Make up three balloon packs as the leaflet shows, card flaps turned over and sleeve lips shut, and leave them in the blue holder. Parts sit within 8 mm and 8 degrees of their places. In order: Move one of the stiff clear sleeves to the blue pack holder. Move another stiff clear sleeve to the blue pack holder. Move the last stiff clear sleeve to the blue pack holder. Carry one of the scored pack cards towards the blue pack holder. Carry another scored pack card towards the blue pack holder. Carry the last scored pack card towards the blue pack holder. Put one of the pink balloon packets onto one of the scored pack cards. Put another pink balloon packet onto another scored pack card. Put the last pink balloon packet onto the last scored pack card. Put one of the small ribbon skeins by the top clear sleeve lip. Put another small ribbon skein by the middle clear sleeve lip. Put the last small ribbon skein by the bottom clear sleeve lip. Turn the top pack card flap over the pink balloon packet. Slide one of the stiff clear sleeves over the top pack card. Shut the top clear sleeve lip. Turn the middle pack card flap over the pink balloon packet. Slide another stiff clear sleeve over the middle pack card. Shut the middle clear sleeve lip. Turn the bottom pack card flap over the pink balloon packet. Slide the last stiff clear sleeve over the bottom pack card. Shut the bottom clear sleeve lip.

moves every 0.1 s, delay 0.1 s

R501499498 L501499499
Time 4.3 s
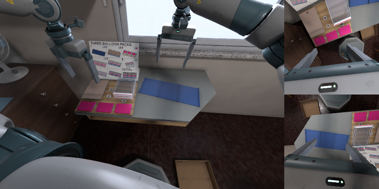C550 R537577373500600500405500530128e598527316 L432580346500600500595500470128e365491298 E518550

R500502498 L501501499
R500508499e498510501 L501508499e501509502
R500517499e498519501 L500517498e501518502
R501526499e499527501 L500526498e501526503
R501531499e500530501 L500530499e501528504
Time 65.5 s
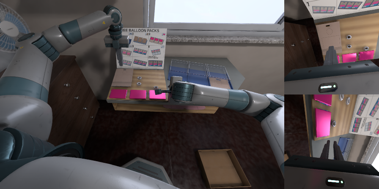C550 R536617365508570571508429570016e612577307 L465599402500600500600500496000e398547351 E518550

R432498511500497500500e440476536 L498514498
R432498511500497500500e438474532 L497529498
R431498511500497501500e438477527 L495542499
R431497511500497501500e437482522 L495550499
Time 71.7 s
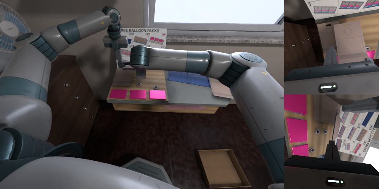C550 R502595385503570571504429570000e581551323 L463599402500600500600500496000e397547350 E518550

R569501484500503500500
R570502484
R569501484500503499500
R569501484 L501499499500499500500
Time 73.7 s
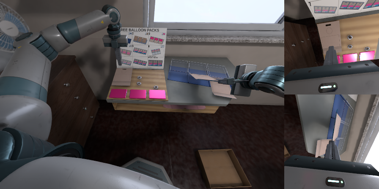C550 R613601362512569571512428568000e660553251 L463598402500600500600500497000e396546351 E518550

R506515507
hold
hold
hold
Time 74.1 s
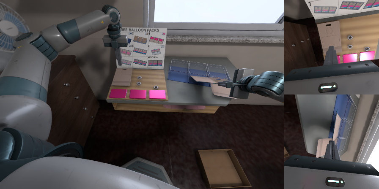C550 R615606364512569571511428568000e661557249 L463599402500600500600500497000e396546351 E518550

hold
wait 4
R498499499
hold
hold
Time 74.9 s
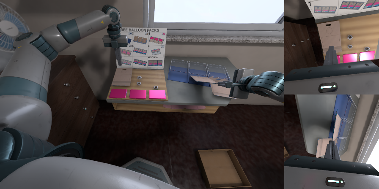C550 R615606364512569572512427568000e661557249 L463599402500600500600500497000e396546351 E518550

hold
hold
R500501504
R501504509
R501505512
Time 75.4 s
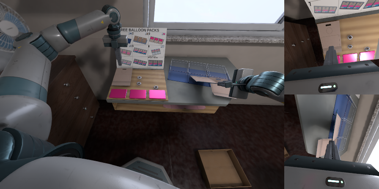C550 R615606365512569572511427568000e660557250 L463599402500600500600500497000e396546351 E518550

R502505511
R502504507
R503503504
R503503502
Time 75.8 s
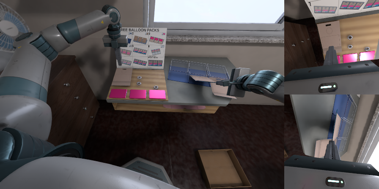C550 R616608368512569572512428568000e660558252 L463599402500600500600500497000e396546351 E518550

R504505501502501500500
R500510499503502500500
R496517497503504500500e497511504
R489527494501506500500
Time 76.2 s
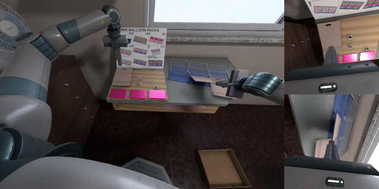C550 R617611369513568573513426566000e659559252 L463599402500600500600500497000e396546351 E518550

R485536491499507500500
R487544492498506500500
R493545493497504500500
R497533496
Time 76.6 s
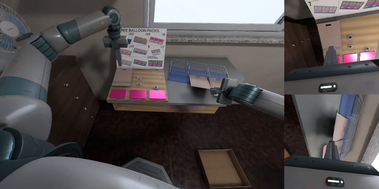C550 R613624367518568571517427566000e657566255 L463599402500600500600500497000e396547351 E518550

R500518497
hold
hold
hold
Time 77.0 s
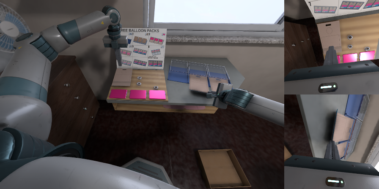C550 R612630366518569570518427566000e656571256 L463599402500600500600500497000e396547351 E518550

hold
hold
R500499499500500500500
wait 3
R500499499500500500516
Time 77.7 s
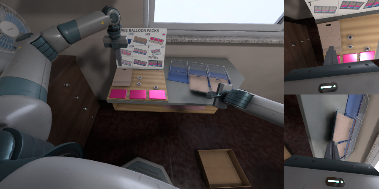C550 R612630366519569570518427566000e656571256 L463599402500600500600500497000e396547351 E518550

hold
hold
hold
R499499498
R498500492499500500500
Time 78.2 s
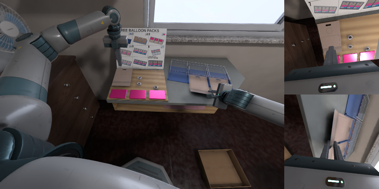C550 R612630366519569570518427566017e656571256 L463599402500600500600500497000e396547351 E518550

R496499485
R494495476
R489486473499499500500
R481473476
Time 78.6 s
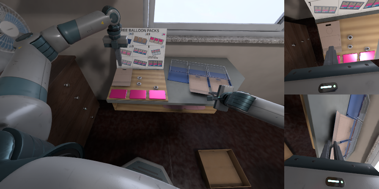C550 R611629361519569570518428567017e657571254 L463599402500600500600500497000e396547351 E518550

R469468484
R453475495500498500500e488496533
R440486504500497500500e479502549
R433494509499496500500
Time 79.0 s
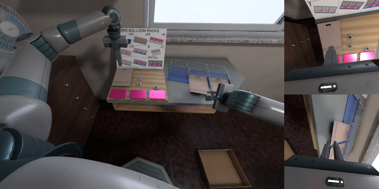C550 R597621357517569570516428567017e655569260 L463599402500600500600500497000e396547351 E518550

R431496511499497500500
R430497511499497500500
R430497510500497500500
R430497510500496500500
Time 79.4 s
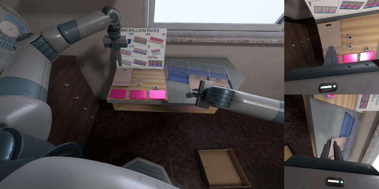C550 R577620360514570570514429569017e646571275 L463599402500600500600500497000e396547351 E518550

R430497510e451508554
R430497510500496500500
R430497510
R431497510500496500500
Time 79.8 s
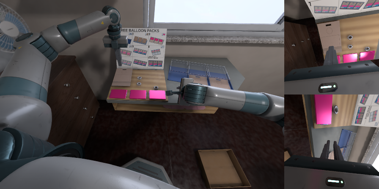C550 R554619363512570570511429569017e630575294 L463599402500600500600500497000e396547351 E518550

R431497510500496501500
R431497510500496501500e443497537
R431497510500497501500e441485537 L500502499
R431496510500496500500e440482534 L498512499
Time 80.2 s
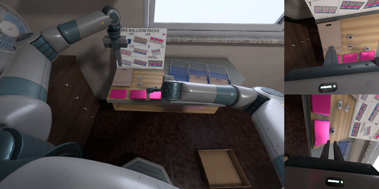C550 R528619368508571570508429570017e606575311 L463600402500600500600500497000e396547350 E518550

R431496510500496500500e439476531 L496526499
R431496510500496500500e440479526 L495540499
R432497510500496500500e439485521 L496549499
R432497510500496501500e438493516 L497552498
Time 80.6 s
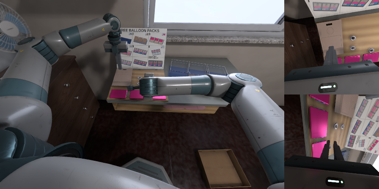C550 R507618371506571571506429570017e590569319 L462609402500600500600500497000e395550350 E518550

R434500510 L498549498
R439505512500497501500 L499539499
R450512513500497500500 L500529499
R468518513 L500519499
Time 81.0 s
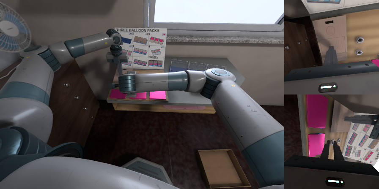C550 R484619376503571570503430571017e566568324 L461626402500600500600500497000e395559349 E518550

R485518511 L501512499
R496513506 L501506499
hold
R500502501
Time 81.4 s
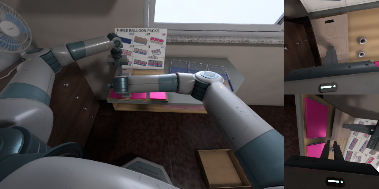C550 R479625379503571570502430571017e562570324 L461628402500600500600500497000e395560349 E518550

hold
hold
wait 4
R502499499
hold
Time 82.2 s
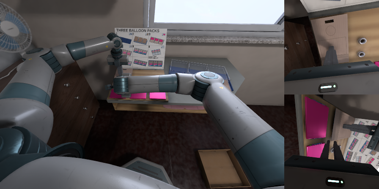C550 R479625379502571570502430571017e562571324 L461628403500600500600500497000e395560349 E518550

R502499500
R501499500
hold
hold
R501504504
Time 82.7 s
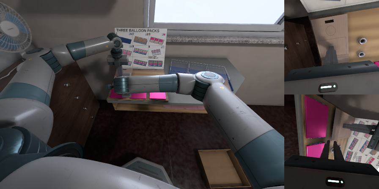C550 R480625379503571570502430571017e562571324 L461628403500600500600500497000e395560349 E518550

R502508509501499501500
R502510509
R502508507
R501505504
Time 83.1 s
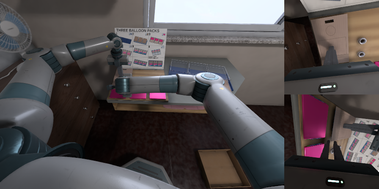C550 R480627382501570571502429570017e563572323 L461628402500600500600500497000e395560349 E518550

R501502504
R501500504
R501498504
R501494503
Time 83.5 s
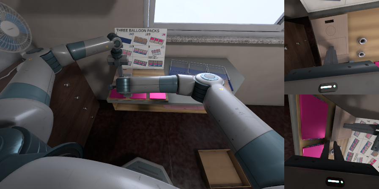C550 R480628383501570571502429570017e563572323 L461628403500600500600500497000e395560349 E518550

R500488503
R499481506
R498479510
R496484517
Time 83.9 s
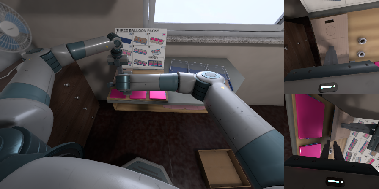C550 R480623385501571571502429571017e563569324 L461628403500600500600500497000e395560349 E518550

R494494521500500500500
R492503513
R492507502
R495506495
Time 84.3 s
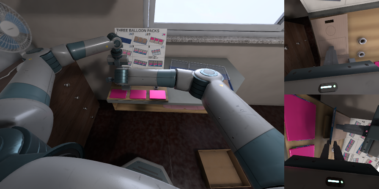C550 R478623390502571570502430571017e559568324 L461628403500600500600500497000e395560349 E518550

R497503495
hold
hold
hold
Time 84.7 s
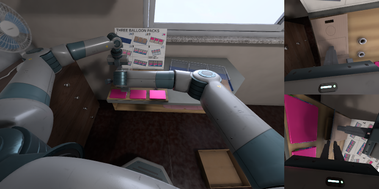C550 R477624389501571571502429571017e559569324 L461628403500600500600500497000e395560349 E518550

R501499499500500500483
hold
hold
hold
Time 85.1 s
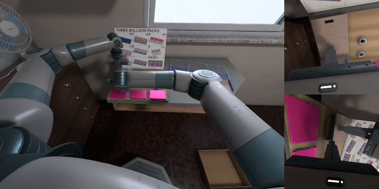C550 R477624388501571570502430571000e559569324 L461628403500600500600500497000e395560349 E518550

R501488501 L500492499
R501471502 L501471500
R501454506 L501448500
R501445510 L502433500
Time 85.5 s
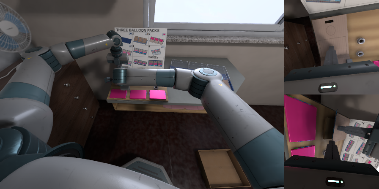C551 R477619389501571570502430571000e559567324 L461624402500600500600500497000e395559348 E518550

R505446509 L498429498500497500500
R513449502 L493434494500492500500
R528458494 L485447488500486501500
R544469488501501500500 L479464481500481501500
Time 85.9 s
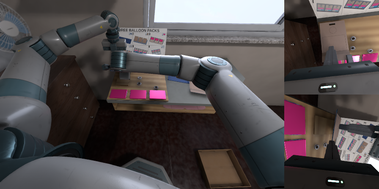C550 R479602391501571571502429571000e560556325 L460601402501600500600499502000e395549349 E518550

R558482486501502500500e552494495 L475478476500477501500
R565491485501503500500e560501491 L474487474499476500500
R568498485500503500500e560504488 L473490474499475500500
R570500484500503500500e562506484 L472490474499475500500
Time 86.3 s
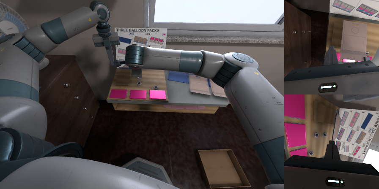C550 R500596387503570571504429570000e582553323 L450594394500600500595500531000e385545343 E518550

R570501484500504500500e562504481 L473490474500475500500
R570501484e560503478 L472490474500476500500
R570502485500504499500 L473490474500476500500e473498478
R569501485 L472490474499476500500e475495478
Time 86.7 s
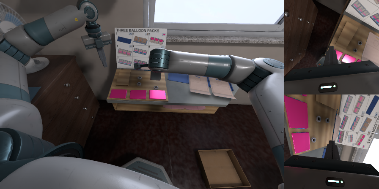C550 R520596382505570572506428569000e598553318 L442591387500600501584499554000e377545338 E518550

R569501485500504499500 L473490474499475500500
R569501484500503500500 L473491473499475500500
R569501484500503500500 L473490473500475500500
R569501484500503500500 L472490474500476500500
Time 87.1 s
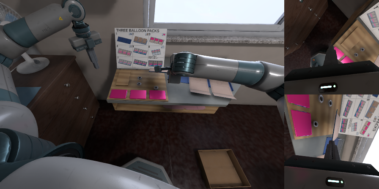C550 R543597378508569572508428569000e617554308 L433588378500600500565500576000e368544330 E518550

R569501484500504500500 L473490475500476500500
R569500485501504500500 L474490475499477500500
R564506487 L477491478499479500500
R553517489500502500500 L482493482499484500500
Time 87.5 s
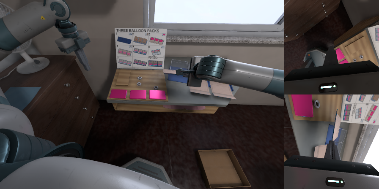C550 R566597373510569572511428568000e635555293 L423585370500600501542499591000e360543321 E518550

R538524495500502500500 L489495488500489500500
R522526503 L494497494
R511519508
R504512506 L499499499
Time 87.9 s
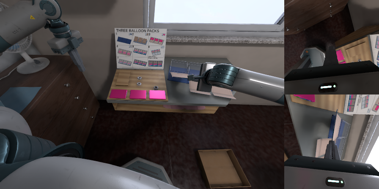C550 R579606373512569571512428568000e644560282 L419584367500600501530499595000e356544316 E518550

R502504502
hold
hold
hold
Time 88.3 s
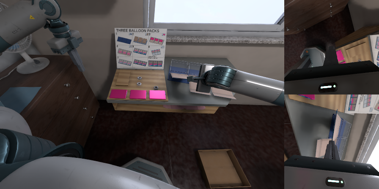C550 R579607374512569571512428568000e644561282 L419584367500600500530500595000e356544316 E518550

hold
hold
hold
L502498498
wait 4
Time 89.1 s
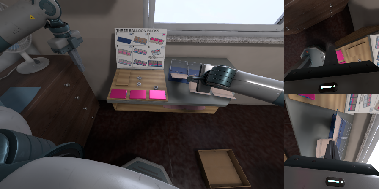C550 R579607374512569571512428568000e644561282 L420584367500600500530500595000e356544316 E518550

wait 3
R501502504
R501504509500500499500
R502506512
R502505510
R503504507e499499502
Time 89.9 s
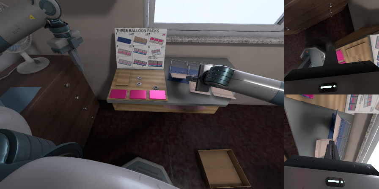C550 R579608376512569571512428568000e643562283 L420584367500600500530500595000e356544316 E518550

R503503504
R505503502501500500500
R505505501502500500500
R502510499503501500500
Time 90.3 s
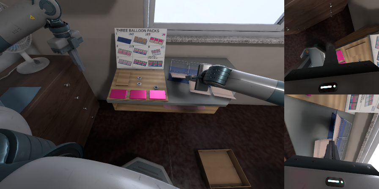C550 R580610378513569571511428568000e643561284 L420584367500600500530500595000e356543316 E518550

R496517497503503500500
R489527493501506500500
R486535491499508500500
R488540491498506500500
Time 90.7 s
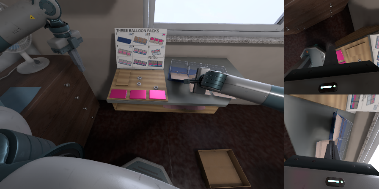C550 R579616378515567572514426566000e640568286 L420584367500600500530499595000e356544316 E518550

R493538493498503501500
R498527495498501501500
R500514497
hold
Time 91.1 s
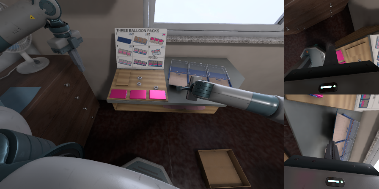C550 R576627376518569570517428567000e638574286 L420584366500600500530500595000e356543316 E518550

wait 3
L501499499
hold
hold
R501499499500500500516
hold
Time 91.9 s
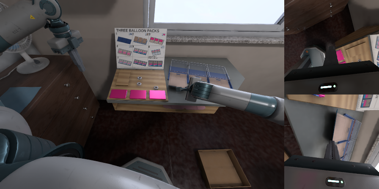C550 R576629376518570570517428567000e637575286 L420584367500600500530500595000e356544316 E518550

hold
hold
R500499496
R498499490
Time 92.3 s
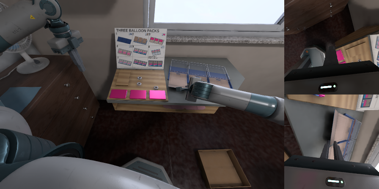C550 R576629376518570570517428567016e638575286 L420584367500600500530500595000e356544316 E518550

R496497483
R494494477
R494485475e504493498
R494473477e504485501
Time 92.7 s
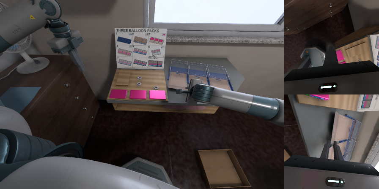C550 R575627369518569570517428567016e639575285 L420584367500600500530500595000e356544316 E518550

R496466483
R498467489
R499476494
R501486497
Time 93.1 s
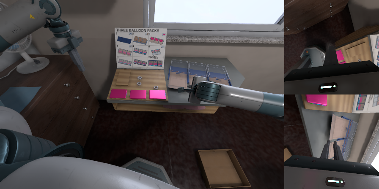C550 R574616365518569570517428567016e640568286 L420584367500600500530500595000e357543316 E518550

hold
hold
hold
B500500501
B501503511
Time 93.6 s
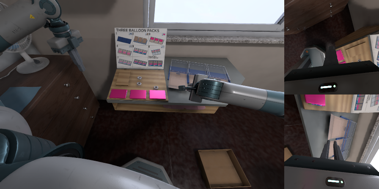C550 R574615365518570570517428567016e640568286 L420584367500600500530500595000e356543316 E518550

B503507529
B504510545
R497499500 B504512553
B504511549
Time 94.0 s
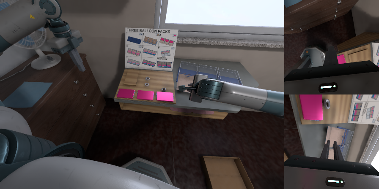C550 R573615365518570570517428567016e640568286 L420584367500600500530500595000e356543316 E518550

L500498498500500500500 B503508536
B502504517
hold
hold
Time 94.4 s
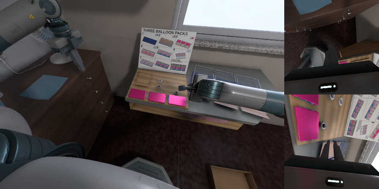C550 R574615365518570569517428567016e641568286 L420584367501600500530500595000e357543316 E518550

hold
hold
hold
hold
